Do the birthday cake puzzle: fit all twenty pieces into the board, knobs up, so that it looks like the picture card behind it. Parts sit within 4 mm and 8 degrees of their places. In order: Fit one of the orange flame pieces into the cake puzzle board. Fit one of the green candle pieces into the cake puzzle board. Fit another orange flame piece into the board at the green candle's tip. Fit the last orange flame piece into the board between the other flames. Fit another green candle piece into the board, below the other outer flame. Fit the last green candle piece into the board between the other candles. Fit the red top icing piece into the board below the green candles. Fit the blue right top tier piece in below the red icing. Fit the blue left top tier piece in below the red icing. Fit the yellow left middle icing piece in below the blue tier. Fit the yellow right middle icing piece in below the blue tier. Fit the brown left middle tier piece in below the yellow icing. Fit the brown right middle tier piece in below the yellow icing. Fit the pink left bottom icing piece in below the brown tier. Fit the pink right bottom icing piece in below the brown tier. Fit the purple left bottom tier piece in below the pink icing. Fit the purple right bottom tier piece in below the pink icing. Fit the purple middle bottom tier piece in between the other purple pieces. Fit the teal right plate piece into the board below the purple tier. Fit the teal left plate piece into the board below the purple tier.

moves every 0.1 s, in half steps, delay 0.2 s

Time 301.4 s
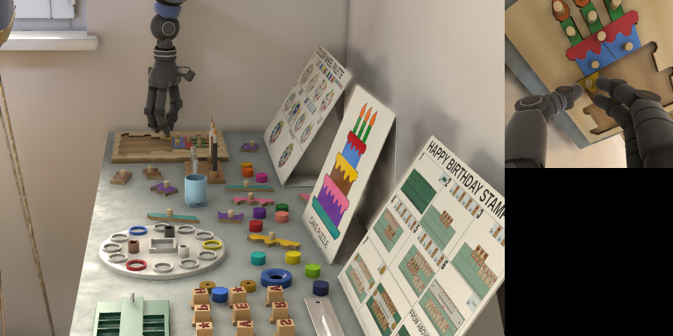C518 R445644800499600499455499411016t500480676i515519678m485518678e481518706

R511482380500494500500
R516486372500494500500
R517488374498494501500
R518486375498494501500
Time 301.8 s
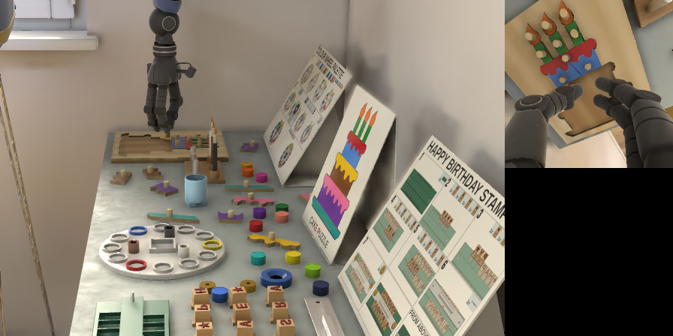C518 R448639778501600501458501409016t500480676i515519678m485518678e491514687

R520486379498494501500
R524488376498494501500e526478384
R526488377498494501500e521476380
R529486380498492501500e516476379
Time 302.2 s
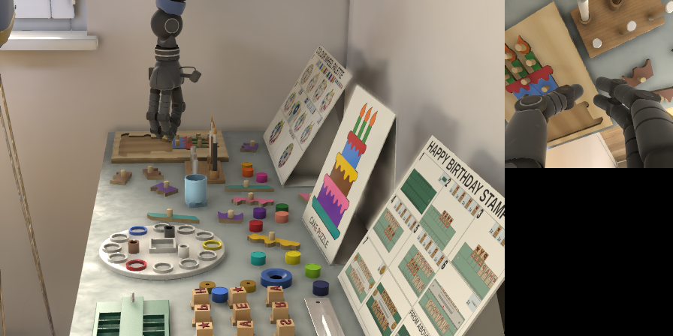C518 R452637755501600501462501408016t500480676i515519678m485518678e496511669

R530486379e511474372
R533488380498494501500
R535486383498494501500
R537486382498494501500
